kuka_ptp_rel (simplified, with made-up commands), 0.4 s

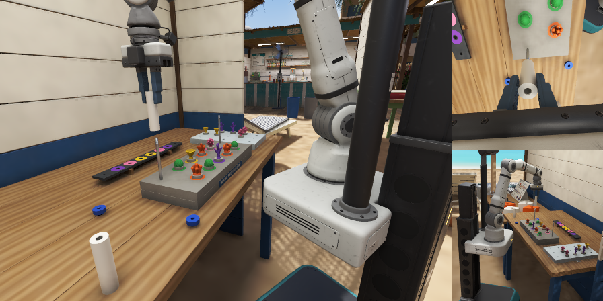R joints -61 15 92 0 73 -59, 302 442 268, 0 0 -100, -87 -50 0, 24. Torso joints 419. Base. Camera -263 633 314, 77 -56 -31, -59 -80 -2

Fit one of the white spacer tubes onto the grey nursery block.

PTP_REL {A1 0.06, A2 0.91, A3 2.81, A4 0.01, A5 -3.70, A6 -0.06}
GRIP(16.6)
